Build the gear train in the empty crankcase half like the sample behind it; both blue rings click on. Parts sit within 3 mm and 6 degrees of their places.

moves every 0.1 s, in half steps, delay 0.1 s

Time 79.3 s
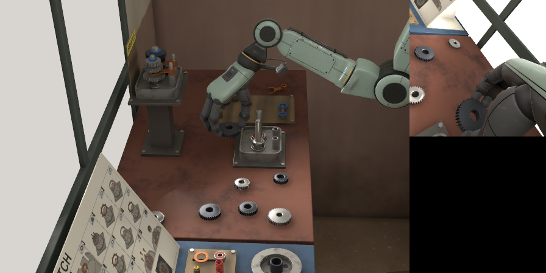C533 R506737634499600500409499459053t520519649i531592650m508592650r486551567e609710628

R540460563
R527472545
R515484525
R504492510
hold
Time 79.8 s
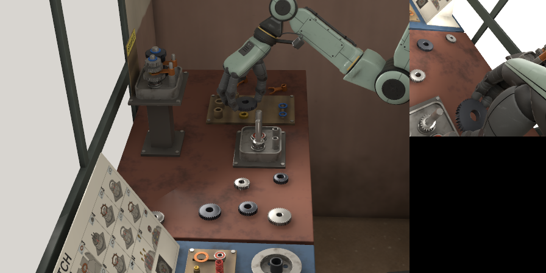C533 R516728648500600500409500459053t520519649i531591650m508592650r486551567e611710632

hold
R503500500
R518504501
R537508502
R541516500
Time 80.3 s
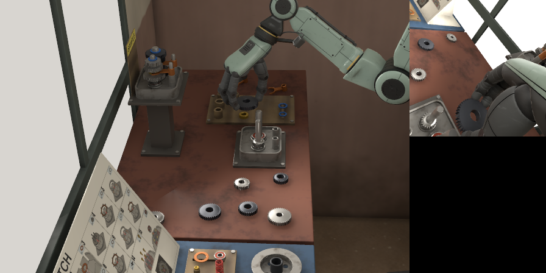C533 R517729648500600500409500459053t520519649i531591650m508592650r486551567e612710632

R535524501
R520530502
R506534503
R500544500
R499556499
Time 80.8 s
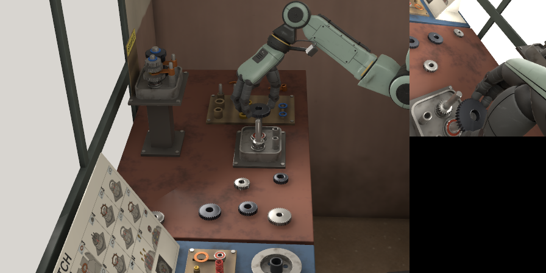C533 R525736649500600500409500459053t520519649i531591650m508592650r486551567e620712629

R501560499
R501556499
R500544500
R500530500t500512498i499494499m501495499
R500516500t500504500i500498500m500498500
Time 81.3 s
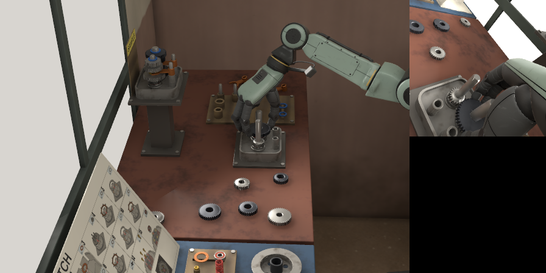C533 R525752649501600500409500459053t520519649i531591650m508592650r486551567e624713627

R500506500t500499500i500501500m499500500
Rm499501500
Ri500501500
Rt500499500i500501500m500501500
Rt500498500i500503500m500503500
R501496499t500498500i500502500
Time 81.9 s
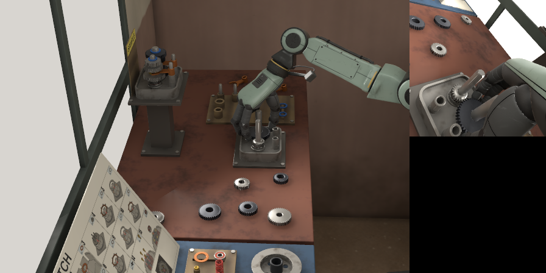C533 R524753649500600500409500459058t519517649i531594650m507593650r486551567e624713627

R501478499m500501500r500499501
R500456500t501500500m501500500r500498506
R499428501t500501500r500499507
R500406500t500503500i500498500m501498500r500498511
R501396493500498500500t500505500i500495500m500495500
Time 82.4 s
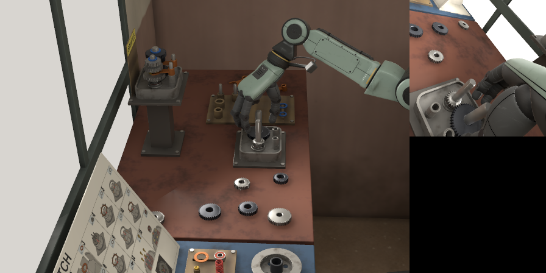C533 R525744649500600500409500459061t520516649i531595650m508595650r487550572e623713628

R507406479t500505500i500495500m500495500
R516458449499494499500t500505500i500496500m500496500
R524514420499488499500t500501500i500499500m500499500
R527548407499486499500t500506499i500497499m500497499r500501498
R526560409500488500500t500501500i500499500m500499500r500501500
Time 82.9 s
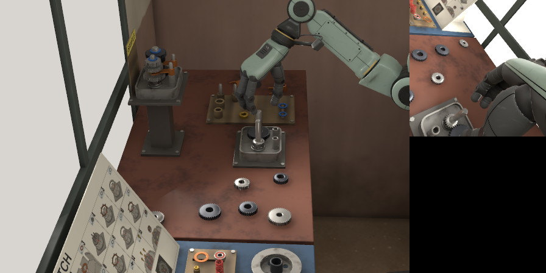C533 R528730636500600500412500453049t520522649i531590650m508590650r487548580e625713625

R526564412500490500500t500504500i500498500m500498500r500500499
R528564416497490500500t500499500i500501500m500501500r500500501
R522570427497490500500
R517576442499492501500i500501500m500501500r500500501
R510566466499494501500
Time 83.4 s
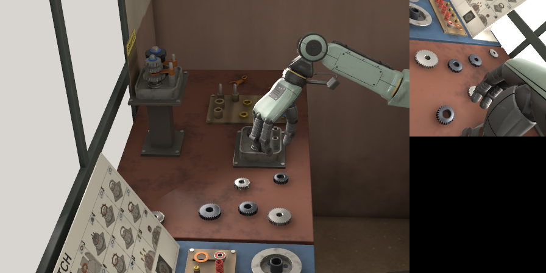C533 R535748613501600500417501445046t520524648i531589650m508589649r487549580e640714620

R505548489
R501524499
R500508500
hold
hold
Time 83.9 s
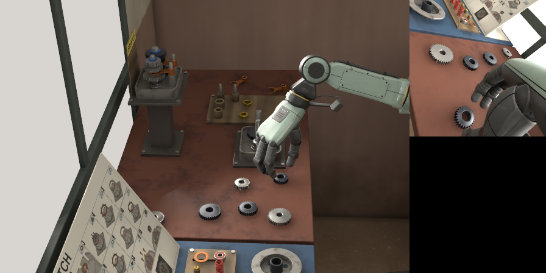C533 R536757610500600500418500443046t520524648i531589650m508589649r487549580e642714620

R501512493
R503524489
R503528491
R501524499
R500514500
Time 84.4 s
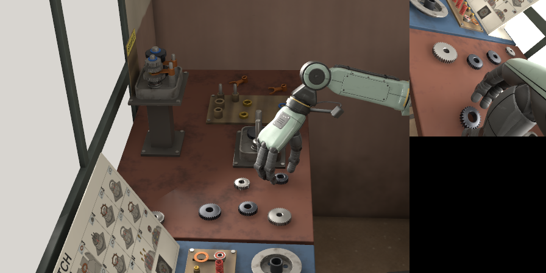C533 R536761609500600500418500443047t520524648i531589650m508589649r487549580e643713620

hold
hold
Rt500503500i500497500m500497500
Rt500504500i500496500m500496500
Rt500504500i500496500m500496500
Rt500504500i500496500m500496500
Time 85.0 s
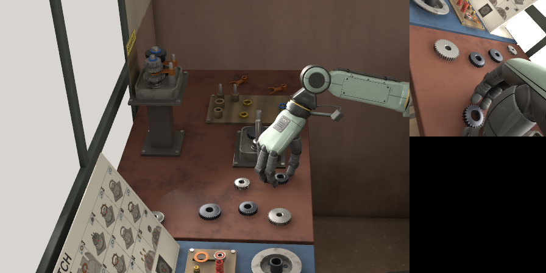C533 R536763609500600500418500443041t520526648i531586650m508586649r487549580e643713620

Ri500496500m500496500
Rt500503500i500496500m500496500
Rt500503500i500496500m500496500
Rt500504500i500496500m500496500
Rt499500500i500501500m500496500
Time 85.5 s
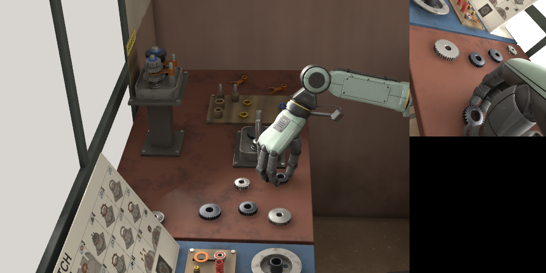C533 R536763609500600500418500443031t520530649i531580650m508580650r487549580e643713620

Rt500502500i500499500m500499500
Rt500508498i500496499m500498499r500500498
Rt501514497i499493499m500495498r500500496
Rt500511498i499496499m500496498
Ri499495499m500495498r500500496
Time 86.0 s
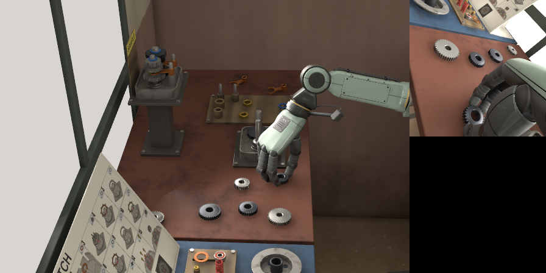C533 R536763609500600500418500443028t520532648i531579650m508579650r487549577e643713620

Rt500510498r500500497
Ri499494499r500500497
Rt501511497r500501497
R500490500m500494498r500501497
R500472500t501512497r500501497
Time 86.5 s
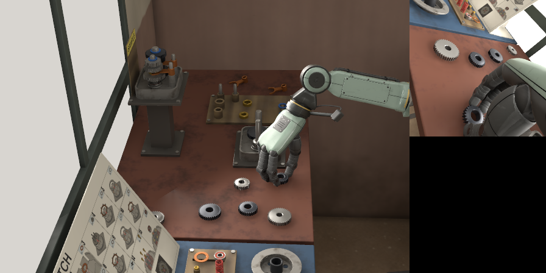C533 R536762609500600500418500443028t520532648i531579650m508579649r487550571e643713620

R499448501i499493498r500501497
R497424509r500501497
R492412526t500514497m499493498r500501498
R484416546i499493498r500501499
R476430566
